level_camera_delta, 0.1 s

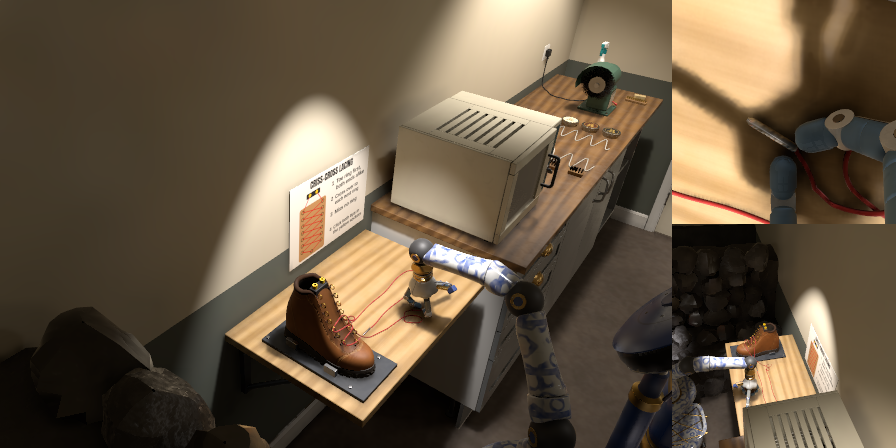R 339 1235 1430, 17 98 12, -78 21 -59, 81, tips 0 -111 126, 15 8 132, -15 8 132. Base. Camera 2038, 3 54 84, 100 -5 0

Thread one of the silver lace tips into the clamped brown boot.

R500503500t500500500i500500500m500500500 B500500500
